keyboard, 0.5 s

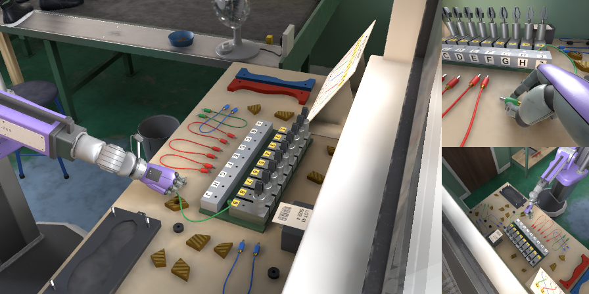R -169 950 1066, 39 78 49, 83 -7 -55, 0, tips 18 38 120, 17 61 122, 7 32 70, -8 28 65, -17 31 56. Base. Camera 962, -3 61 79, 100 4 0

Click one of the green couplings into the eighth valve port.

> r14 thumb 0 -6 3 index -2 9 3 ring 0 1 -1
